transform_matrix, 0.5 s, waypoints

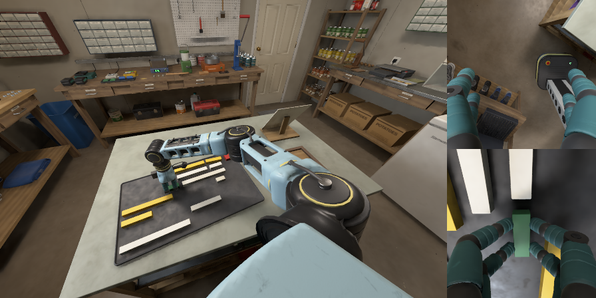R 552 -188 27, 0 0 -100, -92 40 0, 16, tips 19 -16 130, 19 16 131, -19 17 131, -19 -16 131. L 393 412 303, 0 0 -100, 0 -100 0, 112, tips 19 66 131, 19 -66 131, -19 -66 131, -19 66 131. Base. Head -47 42. Camera 111 -60 614, 50 -55 -67, -73 -68 0
right matrix: -0.400 -0.917 0.000 0.552 -0.917 0.400 -0.001 -0.188 0.000 0.000 -1.000 0.027; gripper: 0.016; thumb: 0.019 -0.016 0.130; index: 0.019 0.016 0.131; middle: -0.019 0.017 0.131; ring: -0.019 -0.016 0.131
left matrix: 1.000 0.000 -0.002 0.393 0.000 -1.000 -0.002 0.412 -0.002 0.002 -1.000 0.303; gripper: 0.112; thumb: 0.019 0.066 0.131; index: 0.019 -0.066 0.131; middle: -0.019 -0.066 0.131; ring: -0.019 0.066 0.131
base: 0.000 0.000 0.000
head: -0.825 0.733

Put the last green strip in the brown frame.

right matrix: -0.486 -0.874 0.000 0.540 -0.874 0.486 -0.002 -0.203 0.002 -0.001 -1.000 0.073; gripper: 0.002; thumb: 0.019 -0.005 0.126; index: 0.019 -0.002 0.122; middle: -0.019 -0.002 0.123; ring: -0.019 0.003 0.123
left matrix: 1.000 0.000 -0.001 0.393 0.000 -1.000 -0.001 0.412 -0.001 0.001 -1.000 0.303
